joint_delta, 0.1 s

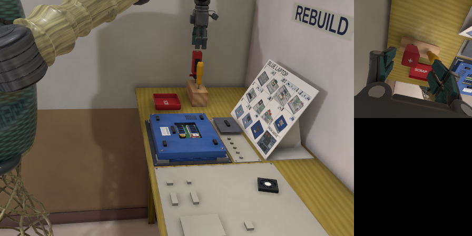R joints 110 -16 0 28 5 -82 -128, 1018 36 257, 0 0 -100, -62 -79 1, 80. Torso joints 690. Camera -239 -1053 607, 66 63 -40, 71 -71 5

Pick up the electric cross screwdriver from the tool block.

hold
